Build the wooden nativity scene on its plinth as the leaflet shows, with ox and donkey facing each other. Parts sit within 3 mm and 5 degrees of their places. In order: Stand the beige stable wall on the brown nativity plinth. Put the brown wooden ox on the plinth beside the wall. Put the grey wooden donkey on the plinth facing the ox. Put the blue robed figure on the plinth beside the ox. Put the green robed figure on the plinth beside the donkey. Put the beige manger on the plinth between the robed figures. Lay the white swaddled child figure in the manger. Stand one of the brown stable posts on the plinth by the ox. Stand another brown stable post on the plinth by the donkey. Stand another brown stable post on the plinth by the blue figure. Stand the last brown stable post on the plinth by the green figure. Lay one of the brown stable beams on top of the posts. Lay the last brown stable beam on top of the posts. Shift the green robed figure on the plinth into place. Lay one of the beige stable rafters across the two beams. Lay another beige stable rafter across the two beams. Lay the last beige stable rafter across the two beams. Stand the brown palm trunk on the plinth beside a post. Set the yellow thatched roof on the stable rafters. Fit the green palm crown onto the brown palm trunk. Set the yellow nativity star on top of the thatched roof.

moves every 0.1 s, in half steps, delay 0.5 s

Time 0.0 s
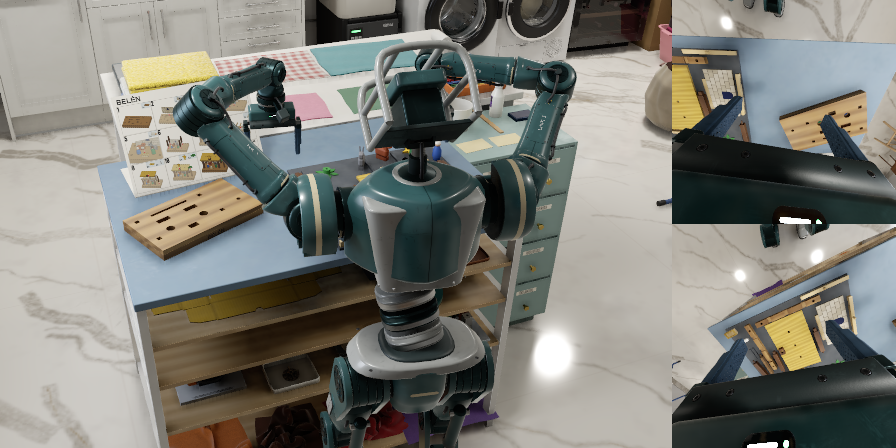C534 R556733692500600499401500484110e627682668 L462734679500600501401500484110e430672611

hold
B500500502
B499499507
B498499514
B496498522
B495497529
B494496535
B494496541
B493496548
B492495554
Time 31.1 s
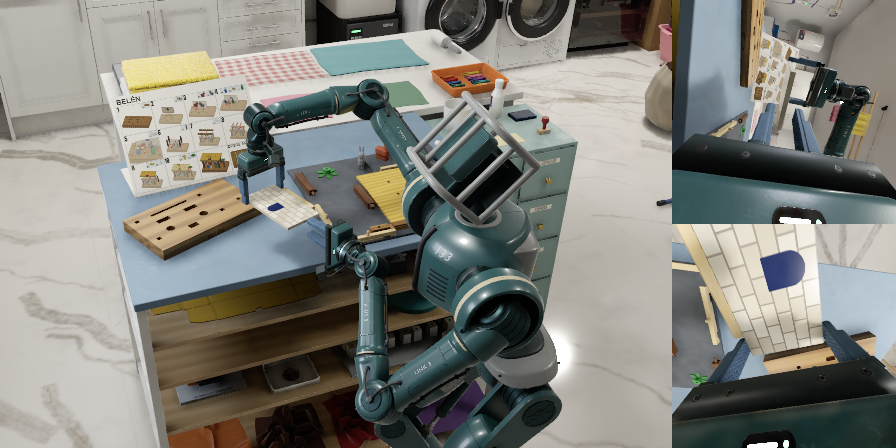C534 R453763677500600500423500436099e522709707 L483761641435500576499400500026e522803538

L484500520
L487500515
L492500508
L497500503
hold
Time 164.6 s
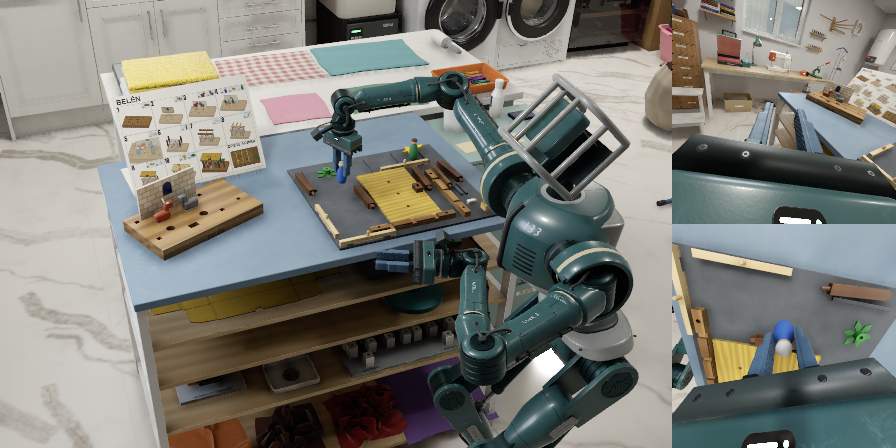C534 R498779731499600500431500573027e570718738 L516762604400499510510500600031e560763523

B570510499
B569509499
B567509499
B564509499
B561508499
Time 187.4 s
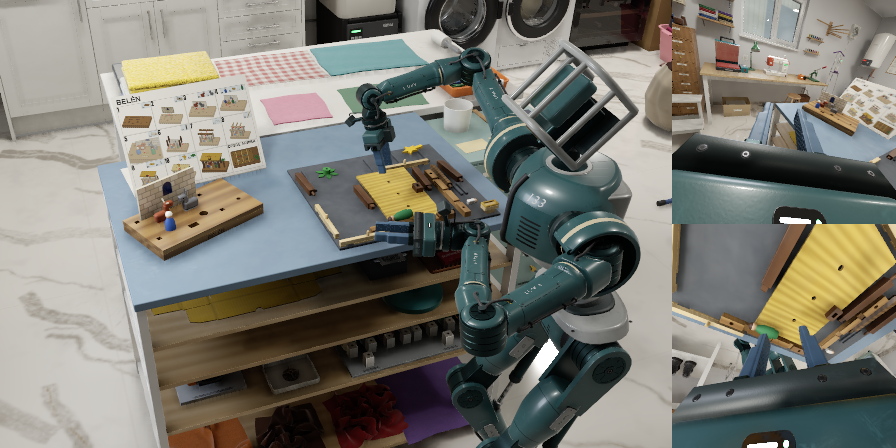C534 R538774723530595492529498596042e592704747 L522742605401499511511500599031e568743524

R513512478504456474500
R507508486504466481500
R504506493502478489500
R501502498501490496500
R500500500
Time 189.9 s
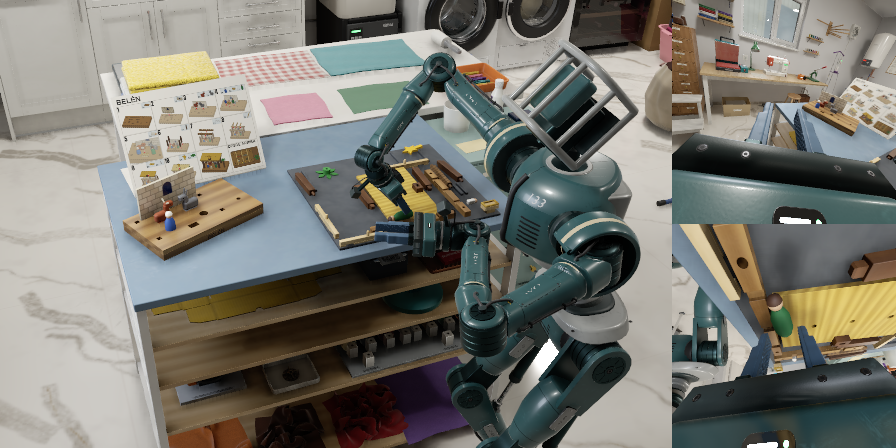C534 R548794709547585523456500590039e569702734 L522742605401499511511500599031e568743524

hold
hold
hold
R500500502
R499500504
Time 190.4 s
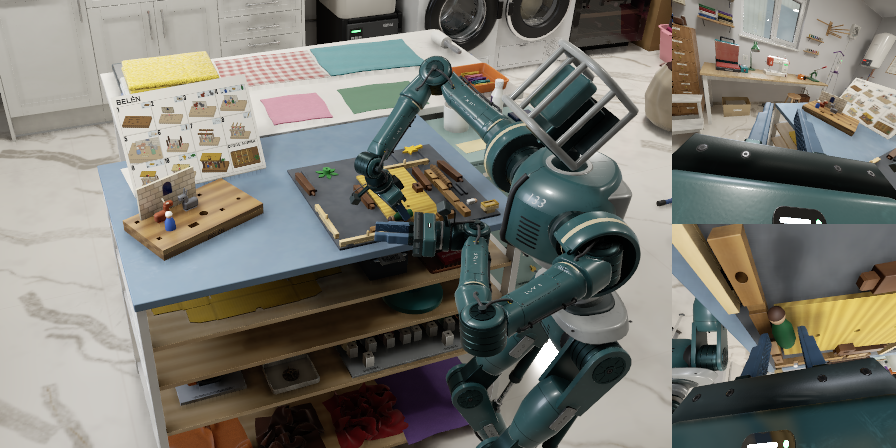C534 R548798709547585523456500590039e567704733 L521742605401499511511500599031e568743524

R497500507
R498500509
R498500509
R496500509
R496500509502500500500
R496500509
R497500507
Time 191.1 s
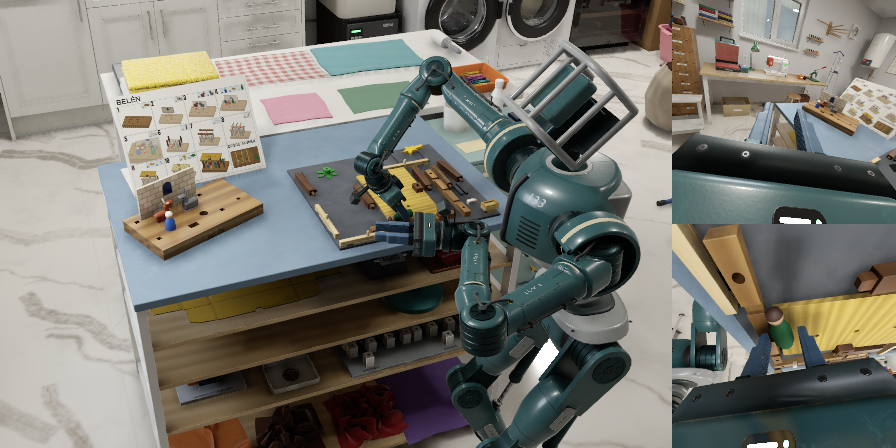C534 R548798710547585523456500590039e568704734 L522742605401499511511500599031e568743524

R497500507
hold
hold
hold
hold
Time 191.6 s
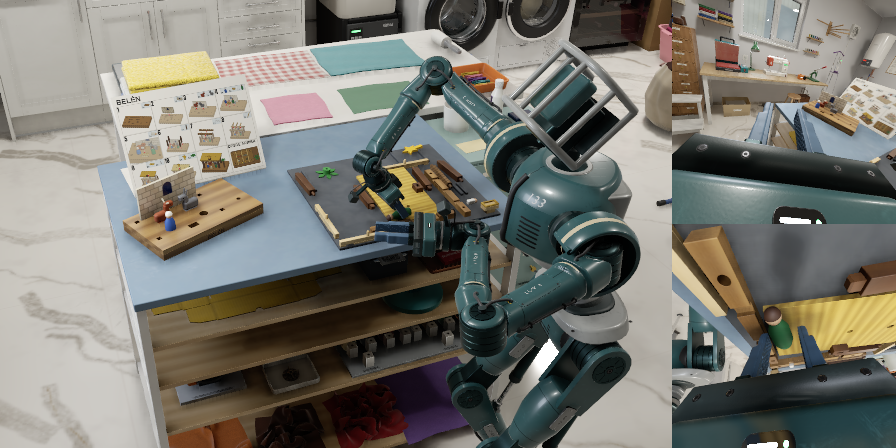C534 R547798712548585524456500590039e568704734 L521742605401499511511500599031e568743524

hold
hold
hold
hold
hold
hold
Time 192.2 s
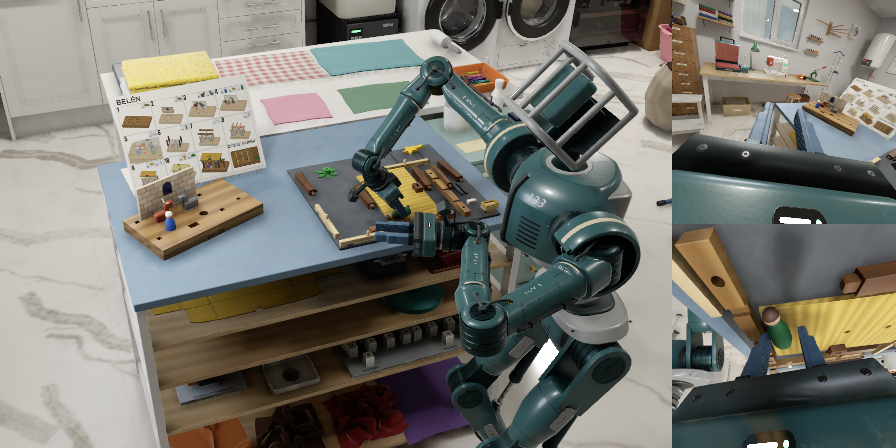C534 R547798713547585524456500590039e568705734 L522742605401499511511500599031e568743524

R500502500
R500504502
R499506502
R499508502
R500506500
hold
R500500500
R500500500498500500500
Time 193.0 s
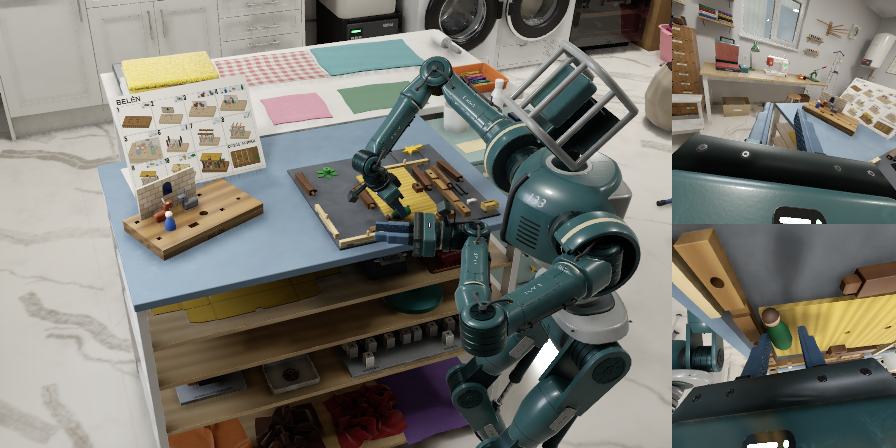C534 R547799713548585524456500590039e568705734 L522742605401499511511500599031e568743524

hold
hold
R500500500500500500462
hold
hold
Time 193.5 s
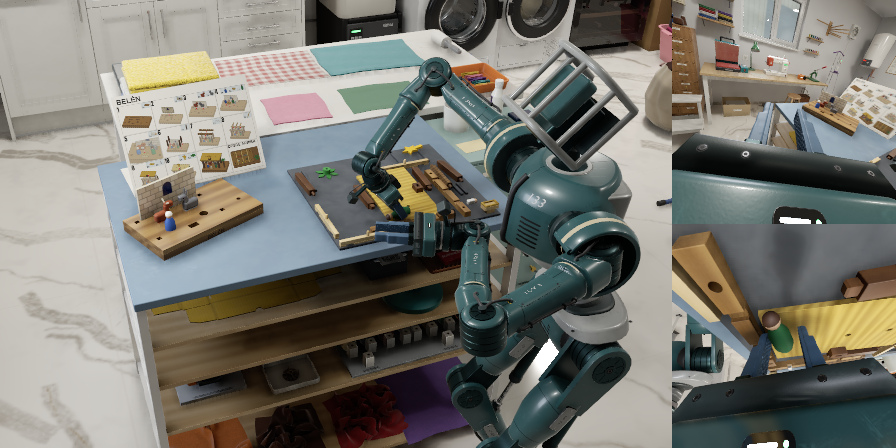C534 R547800713547585524456500590039e567705734 L522742605401499511511500599031e568743524

hold
hold
hold
hold
hold
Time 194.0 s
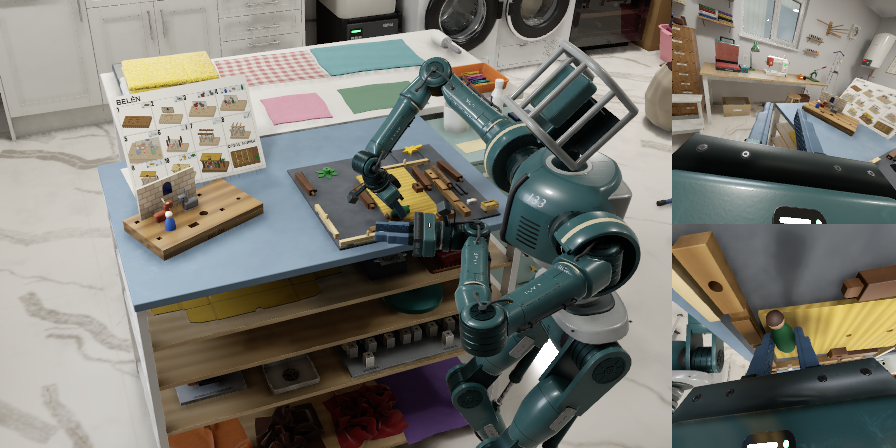C534 R547800713547585523456500590029e568705734 L522742605401499511511500599031e568743524

R500490500
R500478500
R500464500
R500452500
R502442500e525482511
R502438500e527482510
R500438500502500500500e524482507
R500438500e523480503
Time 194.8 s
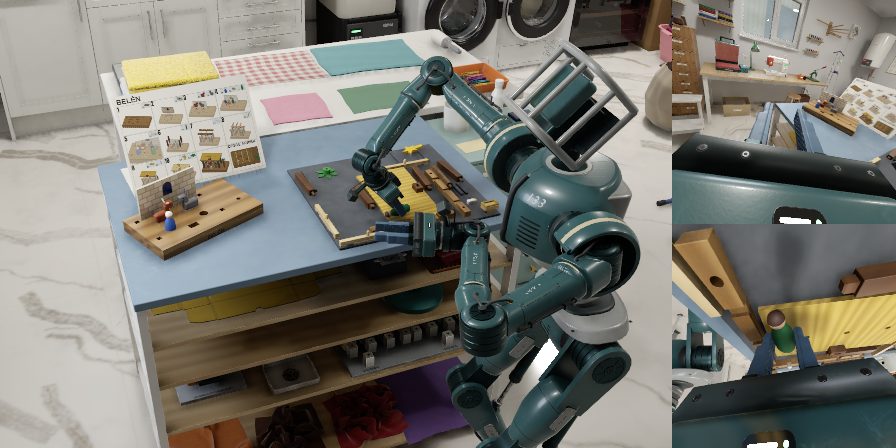C534 R547797713547585523456500590028e570703735 L521742605401499511511500599031e568743524

R500438500
R500442502500500500500
R495458503497500507500
R487480507493502516500
R475518516486506530500
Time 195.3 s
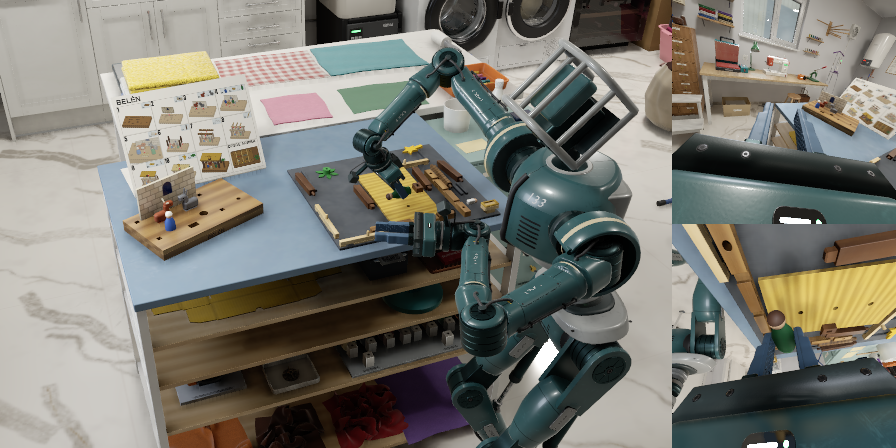C534 R547782713547585523456500590028e576699737 L522742605401499511511500599031e568743524

R466548520479508542500
R466550520481506541500
R469538517485504534500
R473532515488504529500
R473530515488504529500e541562527
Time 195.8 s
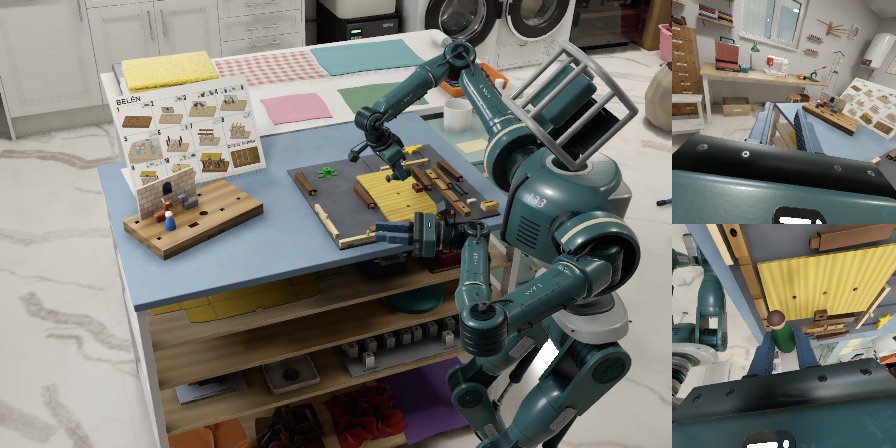C534 R544770714539590520457499590028e585699742 L521742605401499511511500599031e568743524

R471528515489504531500e542520515
R467522518489504531500e537476502
R466518520487506534500
R465516525486506538500
R457510537483508549500
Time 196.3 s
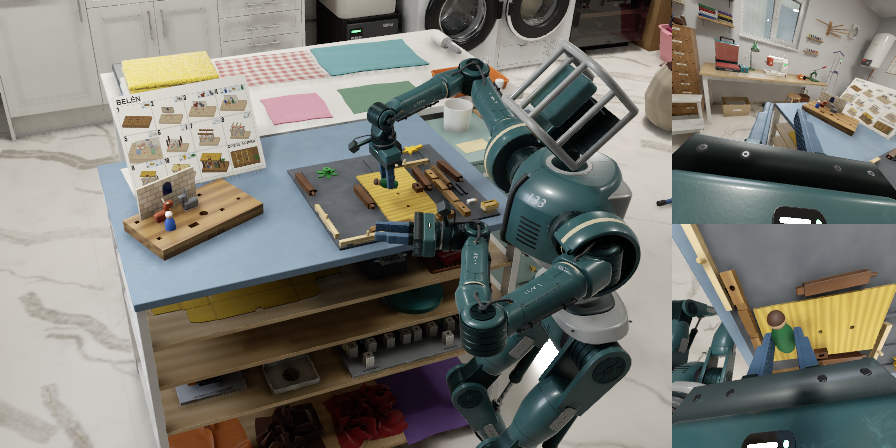C534 R537781719510599504461500592028e596715753 L521742605401499511511500599031e568743524

R450502549479508558500
R450490557480508562500
R456478559481510562500
R468474557486510553500
R479474550490508543500
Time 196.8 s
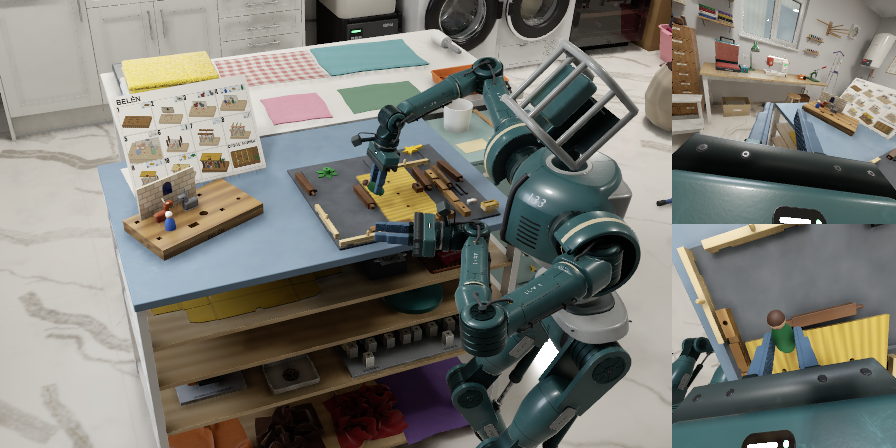C534 R526787725474596491466500594028e610710754 L521742605401499511511500599031e568743524

R483476543492506537500
R487478534493504530500e534558506
R491484525495502522500
R495492513498502511500
hold
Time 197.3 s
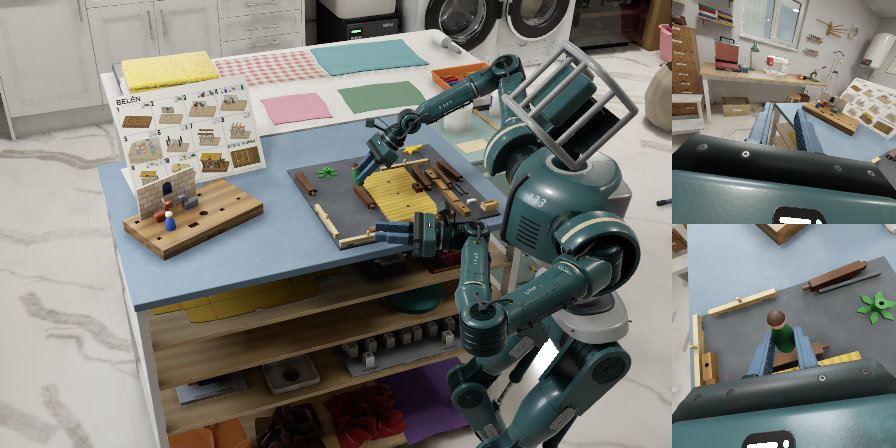C534 R515784738431569481474500597028e621712754 L522742605401499511511500599031e568743524

R500500500500500500500
hold
hold
B501500500
B506501500
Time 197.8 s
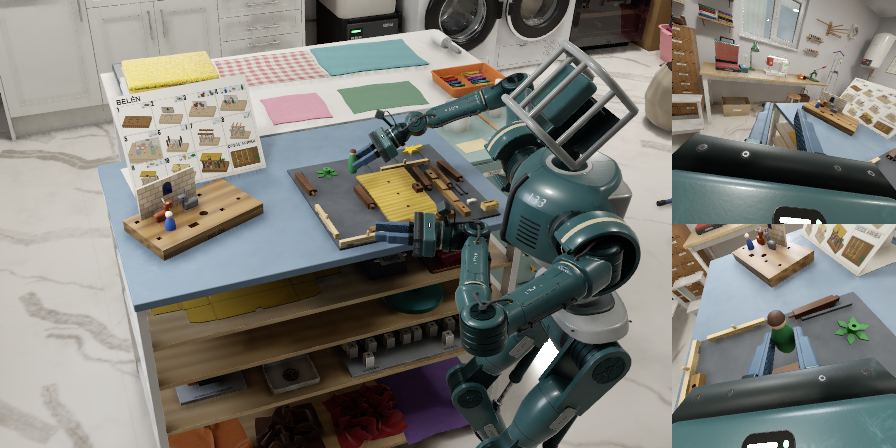C534 R512779747415549481478500598028e629725756 L522742605401500511511500599031e568743524

B514501500
B523502500
R498502499 B532503500
B540504500
B546505500
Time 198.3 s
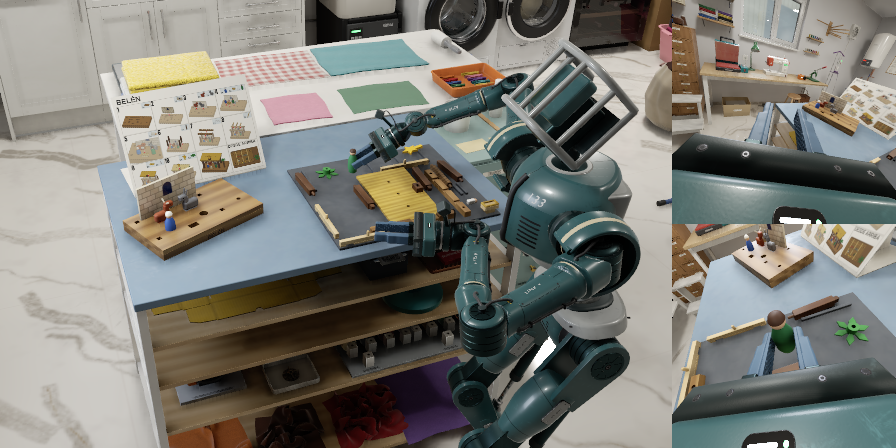C534 R512779747415549481478500598028e629725756 L521741605401499511511500599031e568743524

B552506500
B558506499
B562506499
B565506500
B568507500
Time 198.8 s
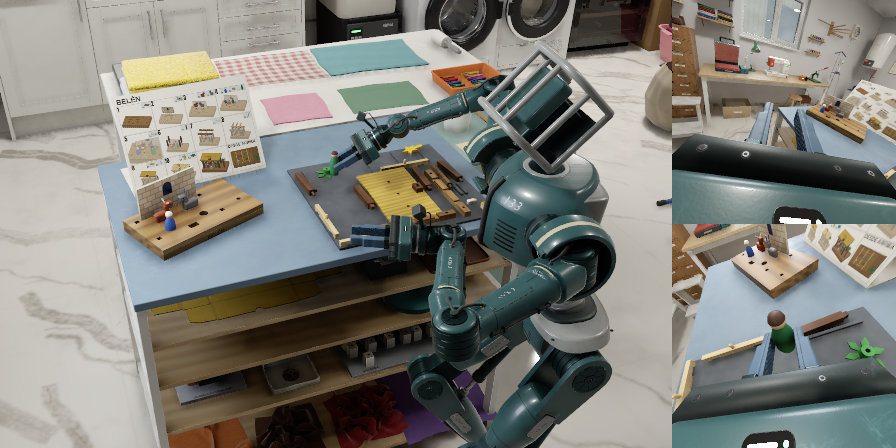C534 R496779743415549481478500598028e616725752 L505741601401499511511500599031e554743521

B569507500
B568507500
B566507500
B564507499
B561506499
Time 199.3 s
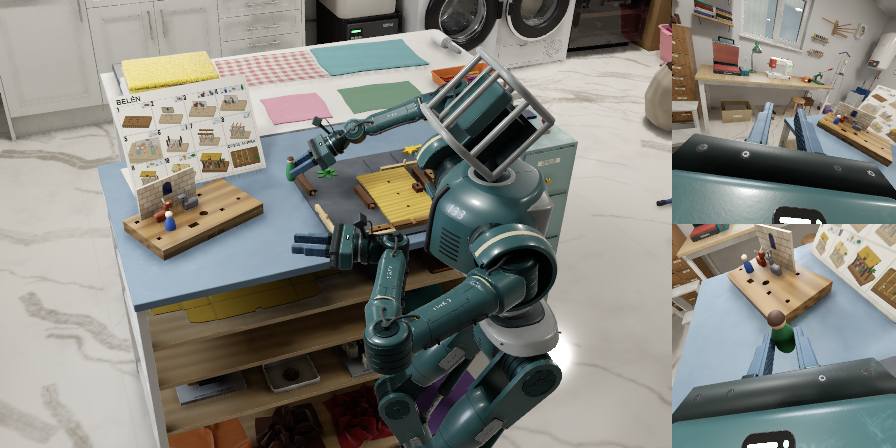C534 R464779734415549481478500598028e585725744 L473741592401499511511500599031e523743513

B556505500
B550505500
B543505500
B536504500
B529503500
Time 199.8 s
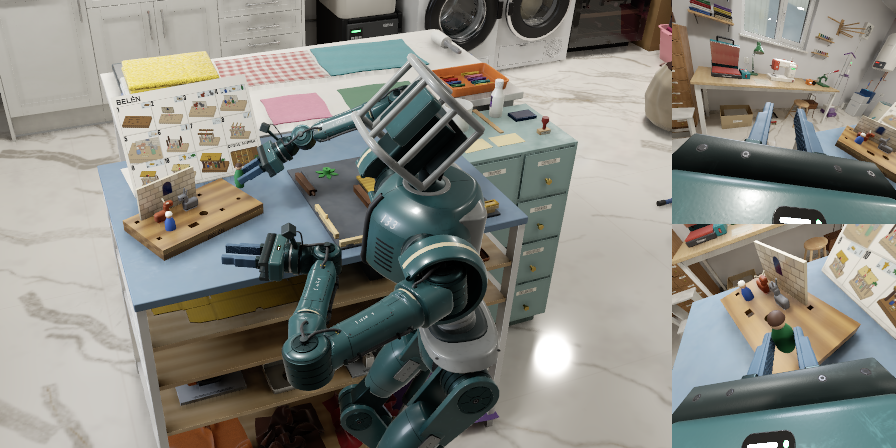C534 R425779724415550481478500598028e542725733 L434742582401500512512500599031e480743502

B520502500
B511501500
hold
hold
hold
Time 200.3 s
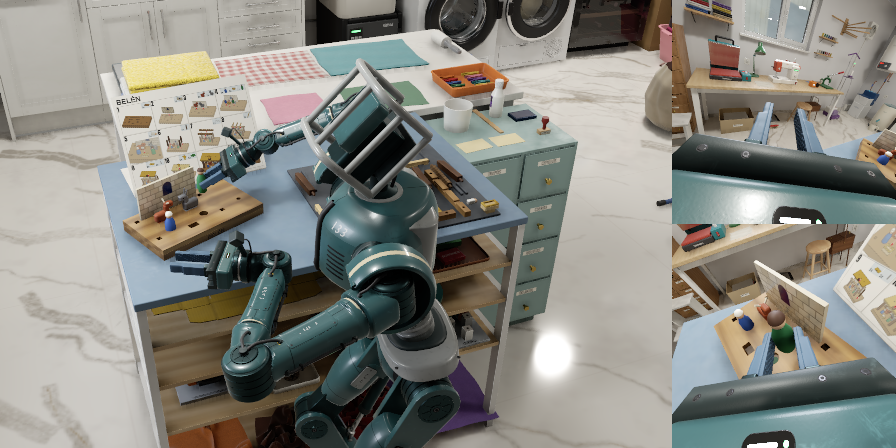C534 R404779719415550481478500598028e523725728 L413742577401500512512500599031e461743497

hold
hold
R505504495
R509512488
R517520477500498500500
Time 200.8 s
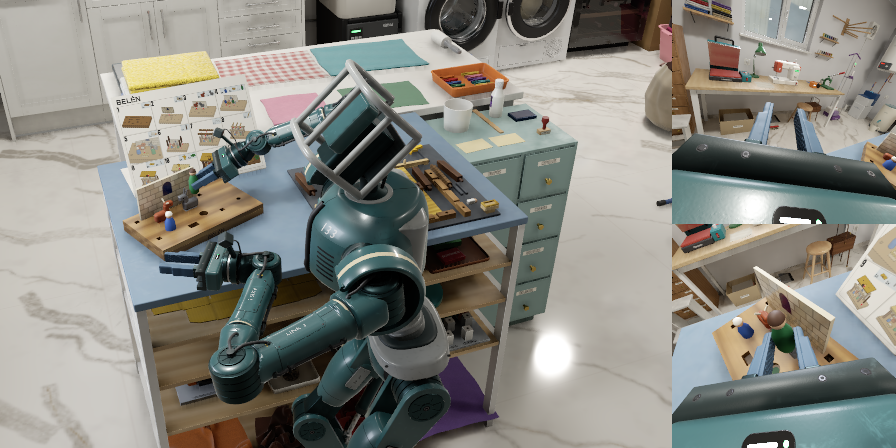C534 R400779718415549481478500598028e517725727 L409742576401499512512500599031e455743495

R524526470
R522528470498498499500
R517528476
R511526485
R506522492
R501514496
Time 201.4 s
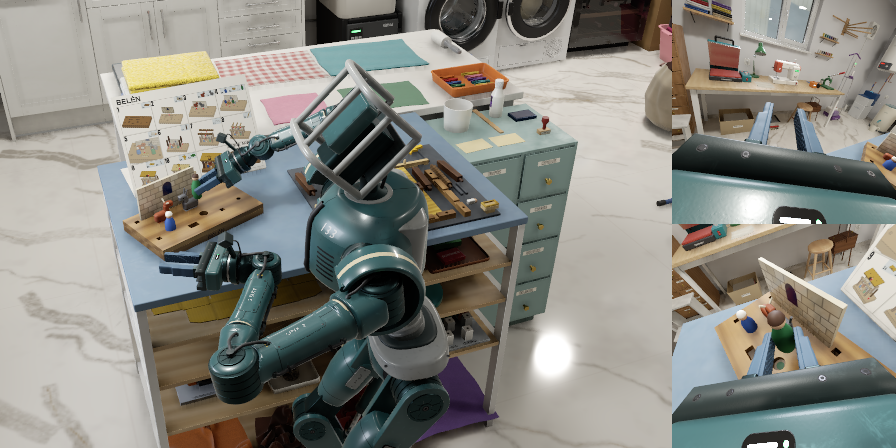C534 R404783713415549480477500597028e519725726 L409742576401499512512500599031e455743495

R500510500
hold
hold
hold
hold
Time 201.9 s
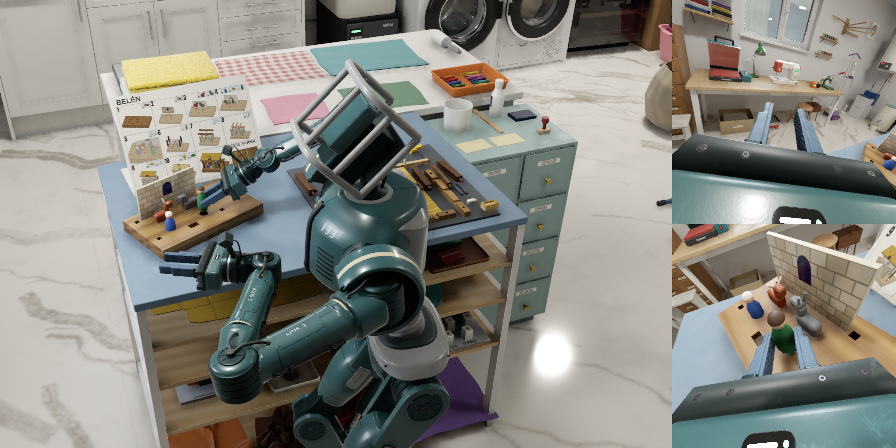C534 R407789709416550479477501597028e520728726 L409742576401499512512500599031e455743495

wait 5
R500502500
R500504500500500502500
R500504500
R500504500
R500508500
R500510500
R500510500
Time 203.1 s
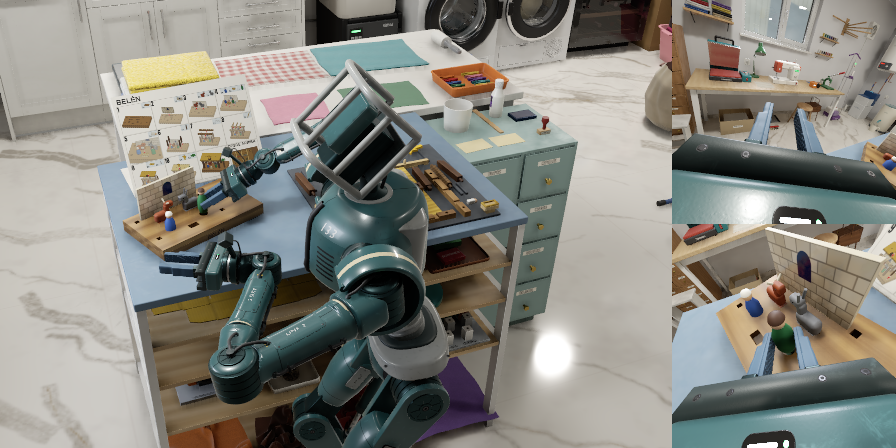C534 R407790710416550479477501597028e520728726 L409742576401499512512500599031e455743495

R500510500
R500512498
R500510498
R500510500
R500506500500498500500
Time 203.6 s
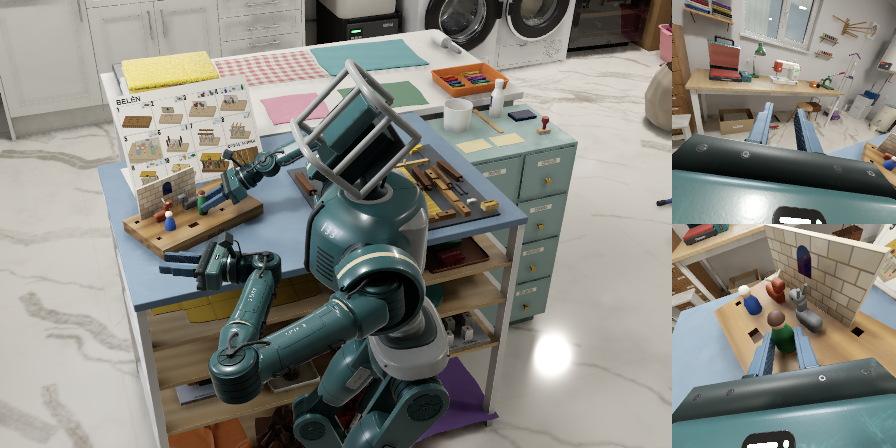C534 R407792710415549480477501597028e520731726 L409742576401499512512500599031e455743495

hold
R500502500
hold
hold
R500502500500500500510
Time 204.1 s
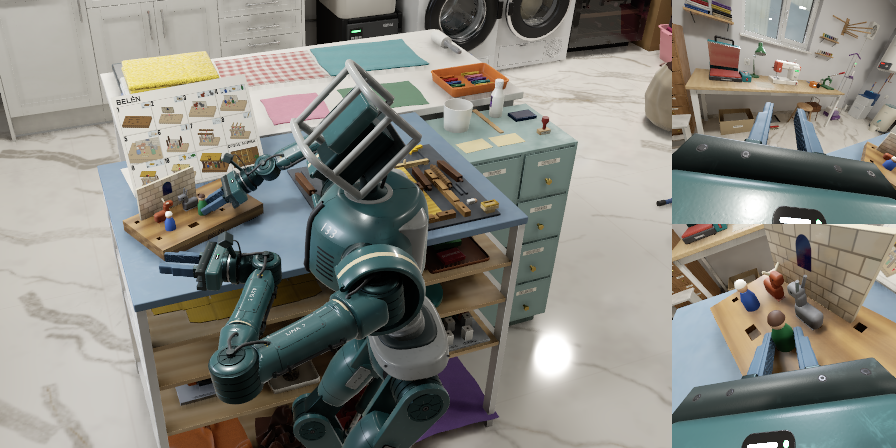C534 R407795710415549480477501597028e520733727 L409742576401499512512500599031e455743495

R500502500500500500509
hold
R500500500
hold
hold
R506496501
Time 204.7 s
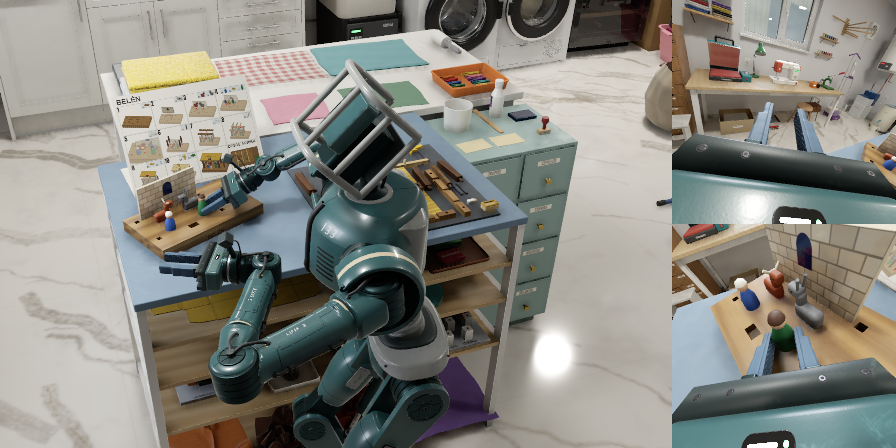C534 R407795710415549479476501597033e520734726 L409742576401499512512500599031e455743495

R513492503
R522488505
R526486506
R524488505
R515490505
R507494503
hold
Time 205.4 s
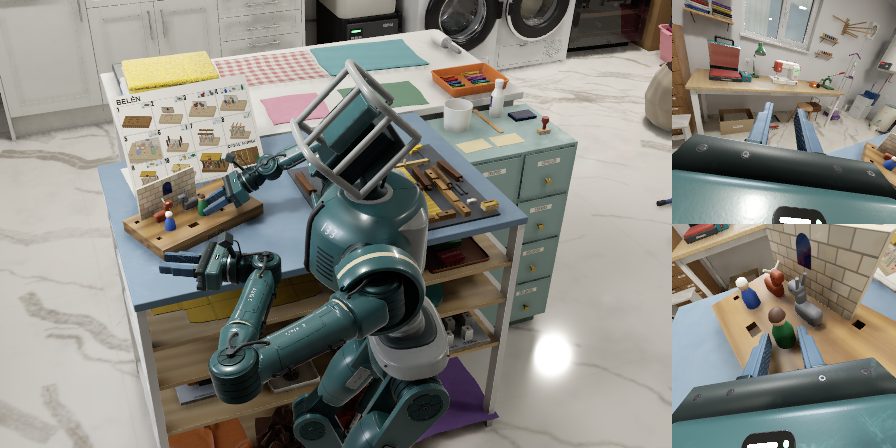C534 R409793710415549479476501597037e523733726 L409742576401499512512500599031e455743495

hold
R500492500
R500482500
R500470500
R500458500500500500504
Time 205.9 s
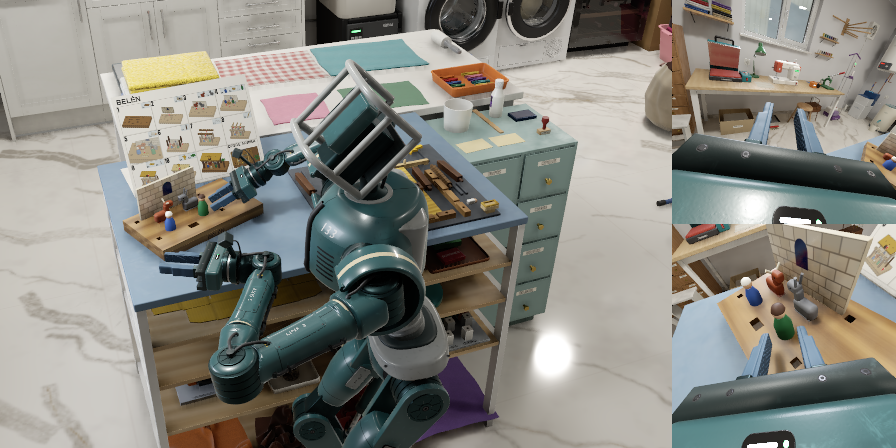C534 R413791711415549479476501597037e528733724 L409742576401499512512500599031e455743495

R502450500
R501450498501500498500
R500460490504500489500
R499474480506498480500
R501492469506496474500e452408487
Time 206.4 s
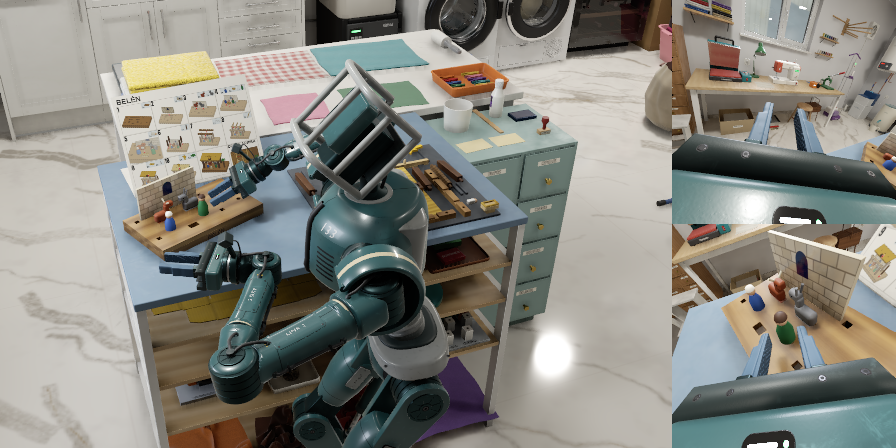C534 R413786711415549479476501597037e528730724 L409742576401499512512500599031e455743495

R504506464507496468500e443412483
R506510464508496465500e437420478
R513510452513496458500e434426472
R524508435516494445500e426428466
R538498425519494438500e425432460
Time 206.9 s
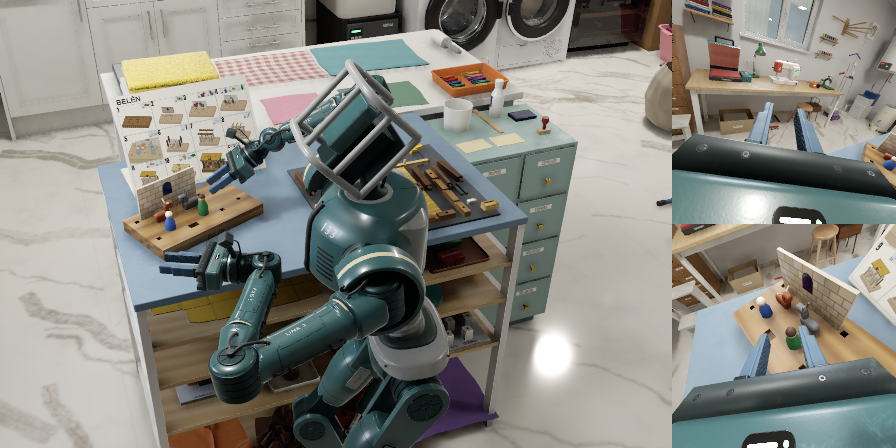C534 R413776707423561480475500597041e522708721 L409742576401499511511500599031e455743495

R550486423520494438500e430442457
R562472422521494440500e443462466
R571462424519494440500e453488484
R572452432518496445500e456506498
R571448442515496451500e462502495
